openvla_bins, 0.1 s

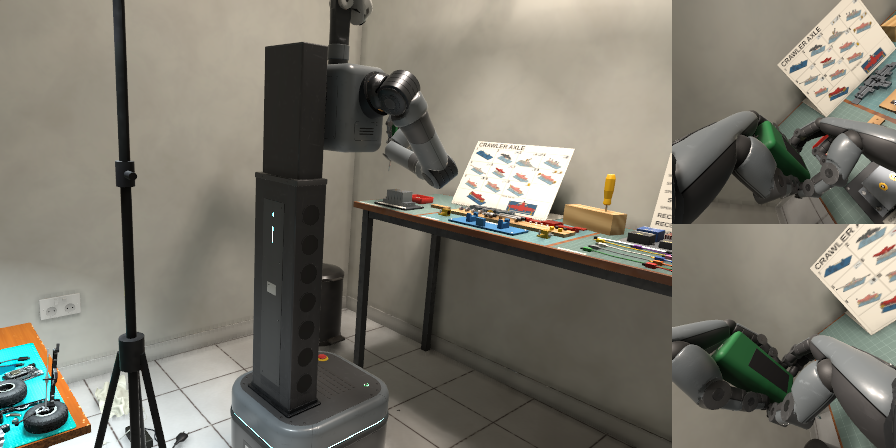R 247 -332 2058, -50 -7 86, 85 15 50, 49, tips 16 14 123, 26 78 125, 6 81 123, -13 40 64. L 248 -364 2054, -6 97 22, -85 7 -52, 36, tips 16 -18 123, 26 -70 125, 6 -70 125, -16 -87 121. Base. Camera 1135, 5 -98 -21

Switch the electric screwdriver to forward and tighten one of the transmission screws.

128 128 128 128 128 128 143 128 127 128 128 129 128 128 128 128 128 128 128 128 128 128 128 128 128 55 128 128 128 128 128 128 128 128 128 128 128 128 128 128 128
